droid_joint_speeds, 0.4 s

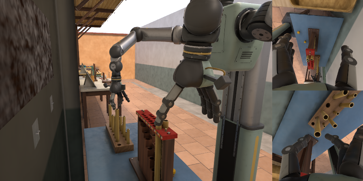R joints 98 46 -121 99 -64 2 -83, 519 -288 270, 0 0 -100, -71 -70 0, 38, tips 0 -29 145, 23 100 131, 0 27 146, -23 100 131. L joints 126 64 -129 109 -73 19 -47, 475 355 416, -1 -17 -99, 100 -1 -1, 126, tips 0 76 145, 23 -74 147, 0 -74 147, -23 -74 147. Torso joints 887. Base. Camera 728 721 567, -30 -93 -20, -95 31 0

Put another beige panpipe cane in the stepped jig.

[-0.11, -0.03, -0.02, -0.08, 0.09, -0.05, -0.04, 0.84, 0.000, 0.016, -0.002, 0.000, 0.000, 0.000, 0.000, -0.020, -0.002, 0.000, 0.000, 0.000, 0.00, 0.00, 0.00, 0.00, 0.00, 0.00, 0.00, 0.00, 0.000, 0.000, 0.000, 0.000, 0.000, 0.000, 0.000, 0.000, 0.000, 0.000, 0.000, 0.000, 0.000, 0.000, 0.000, 0.000]
